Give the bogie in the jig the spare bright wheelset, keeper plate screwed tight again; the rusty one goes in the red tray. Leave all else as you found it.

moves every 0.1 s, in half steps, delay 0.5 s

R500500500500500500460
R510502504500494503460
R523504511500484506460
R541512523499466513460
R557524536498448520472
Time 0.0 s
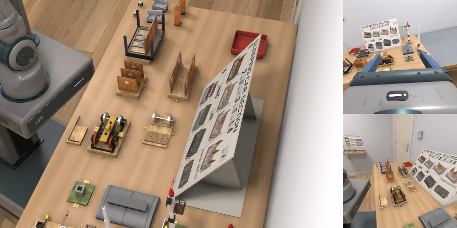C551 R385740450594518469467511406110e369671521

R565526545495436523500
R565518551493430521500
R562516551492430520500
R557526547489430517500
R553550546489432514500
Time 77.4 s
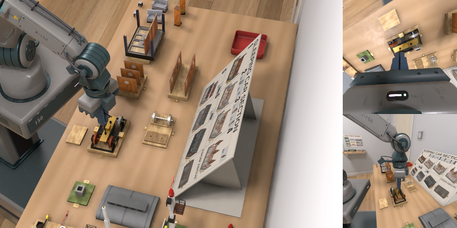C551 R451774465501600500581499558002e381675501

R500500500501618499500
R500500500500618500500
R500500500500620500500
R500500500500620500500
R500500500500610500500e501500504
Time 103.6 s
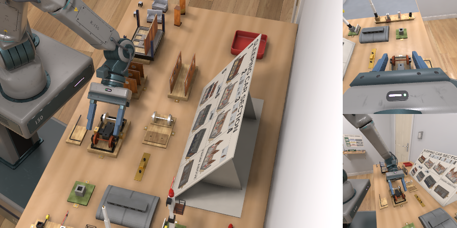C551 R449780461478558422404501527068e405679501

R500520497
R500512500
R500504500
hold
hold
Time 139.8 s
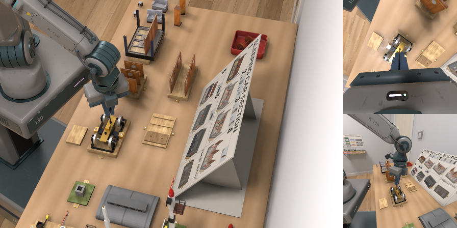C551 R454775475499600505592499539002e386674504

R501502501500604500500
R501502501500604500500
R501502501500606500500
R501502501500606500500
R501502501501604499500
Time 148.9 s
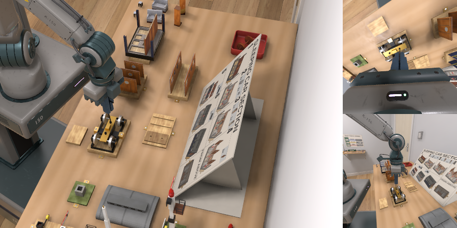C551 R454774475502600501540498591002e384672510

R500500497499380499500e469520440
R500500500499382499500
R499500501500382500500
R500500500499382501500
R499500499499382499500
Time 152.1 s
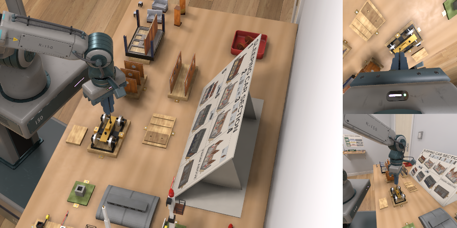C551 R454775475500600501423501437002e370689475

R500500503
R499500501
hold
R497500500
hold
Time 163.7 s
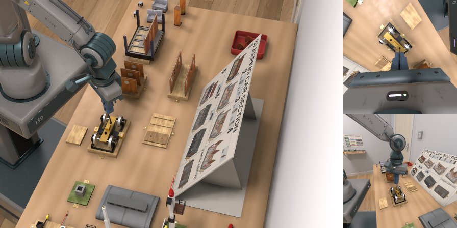C551 R454774475501600501427500568002e383673508

R499500499500388500500
R500502500500432500500
R499504501500476500500
R501508501
R500508500
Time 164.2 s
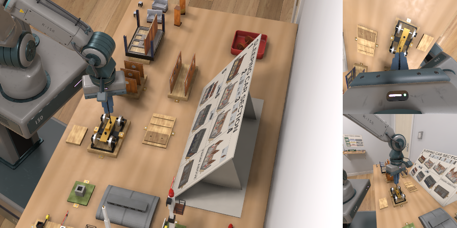C551 R454774475501600501412501453002e377676496

R500506500
hold
hold
R500502500500550500500
R500502500500598500500
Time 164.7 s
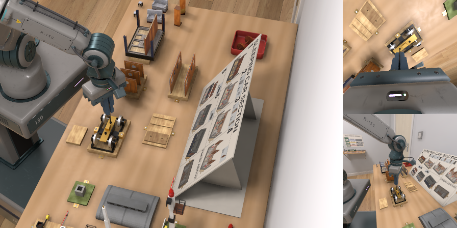C551 R454775475501600501423501436002e375679490

R501502501500614500500
R500502500501614501500
R500502500501616501500
R500502503500616500500
R500502503500616500500
R501502501501616501500
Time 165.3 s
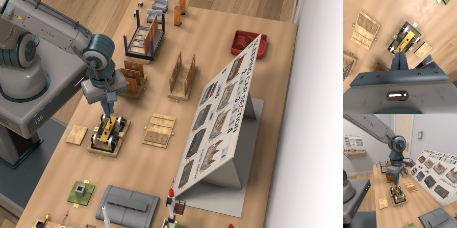C551 R454775475501600501403501478002e379675499

R501502501503616500500
R501502501501616499500
R501502501500616500500
R501502501501614501500
R500502500503614500500
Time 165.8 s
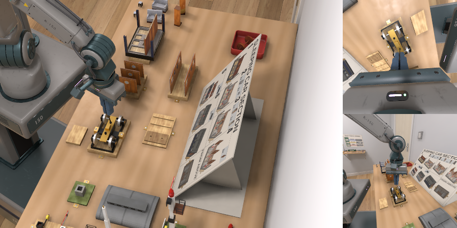C551 R454776475501600501435500576002e385673509

R500502500501616499500
R500502500500616500500
R501502501500614500500
R500502500501614499500
R500502500501616499500
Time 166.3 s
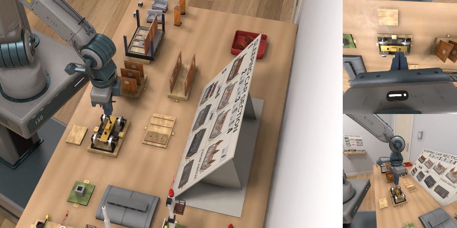C551 R454776475501600501537499593002e387672513

R500502500503616500500
R500502500501606501500
R500496500500566500500
R500490500500516500500
R500490500500456500500e493500496
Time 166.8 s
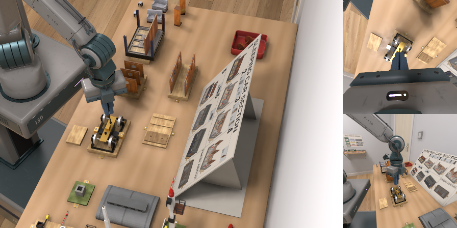C551 R454776475502600500600498500002e388672515

R501496499500408500500
R499500499500388500500
R501500501500386500500
R501500501500386500500
R500500500500386500500
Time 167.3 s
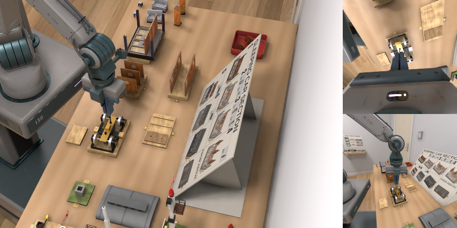C551 R454774475501600500590499457002e388671516

R500500500499384499500
R500500500499384499500
R500500500500386500500e493502487
R499500499500386500500
R499500499500384500500
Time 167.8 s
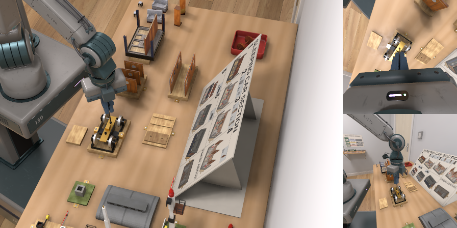C551 R454774475501600501583498556002e388672514

R500500503499384499500
R500500500499386499500e490502485
R499500499497386500500
R500500500500386500500
R501500501500384500500
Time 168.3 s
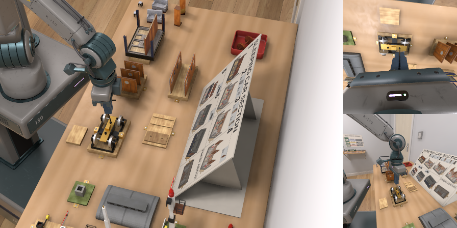C551 R454774475501600502489499599002e386672512

R500500500500384500500e482508472
R500500500500386500500
R499500499500386500500
R500500500499394499500
R500502500500434500500
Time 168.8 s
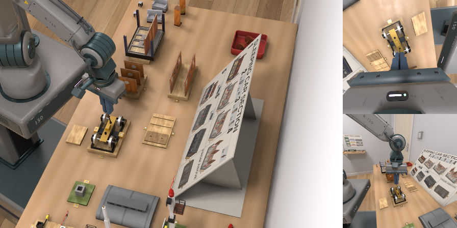C551 R454774475501600501403500526002e384673508

R500504500500476500500
R500508500
R499510501
hold
hold
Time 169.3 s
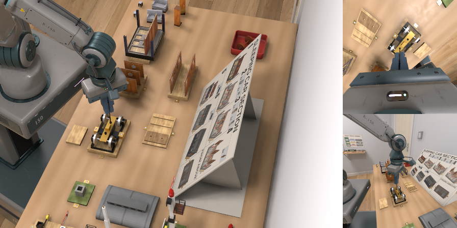C551 R454774475501600500420501440002e378676499

hold
R500502500503546500500
R500502500503592500500
R501502501500608500500
R501502501499610501500
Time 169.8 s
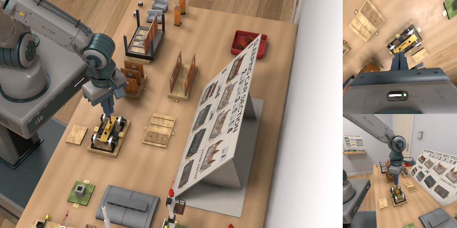C551 R454776475501600500423501437002e379676498

R501502501501610501500
R500502500503610500500
R500502500500610500500
R501502501500610500500
R501502501500610500500
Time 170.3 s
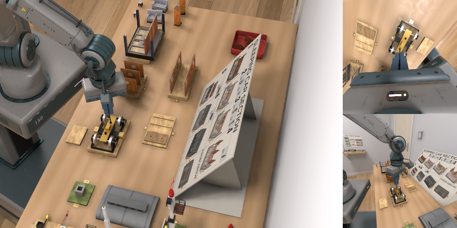C551 R454776475501600501400501495002e383673506

R501502501501610499500
R501502501501610499500
R501502501501606499500
R501502501503588500500
R503502500503566500500
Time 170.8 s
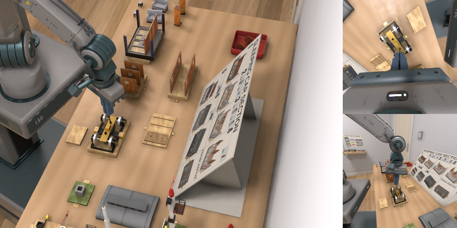C551 R454776475501600501445500583002e386672511

R501502501500556500500
R501502501500556500500
R500502500501556499500
R500502500501556499500
R500502500500556500500
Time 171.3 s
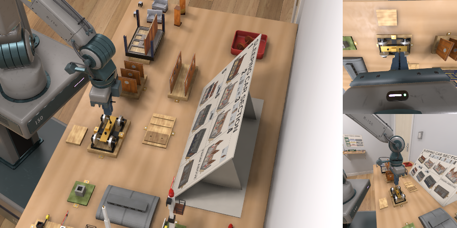C551 R454776475501600501532499595002e388672513

R501502501500552500500
R501502501500540500500
R501502501500528497500
R501502501500522497500
R501502501499520499500
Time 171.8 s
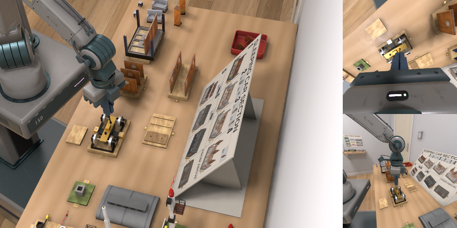C551 R454776475501600501575499566002e388672514

R501502501500518500500
R501502501500518500500
R501502501499520499500
R501502501499520499500
R501502501500520500500
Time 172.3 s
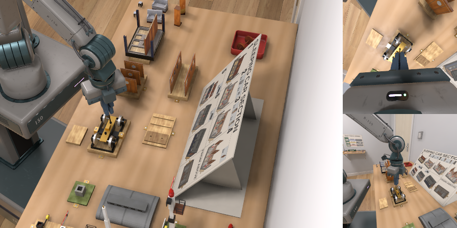C551 R454776475501600501591498541002e388672515

R501502501500520500500
R500500500500498500500
hold
hold
hold
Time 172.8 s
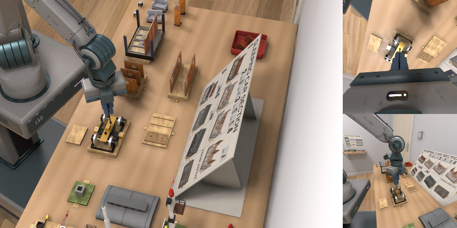C551 R454776475501600501597499526002e389672515

hold
R501502501500478500500
R501502501500460500500
R501502501500472500500
R501502501501490499500
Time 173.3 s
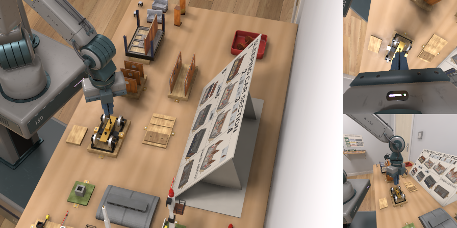C551 R454776475501600501597499525002e389672515

hold
hold
R501500501500500500500
R503498500
R503494500
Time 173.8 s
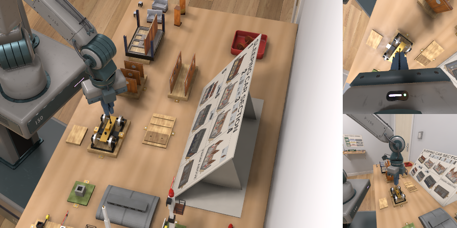C551 R454776475501600501590499543002e389672515

R503490500
R501490501
R499492499500492500500
R499490499500452500500
R499490499500412500500
R499492496500394500500
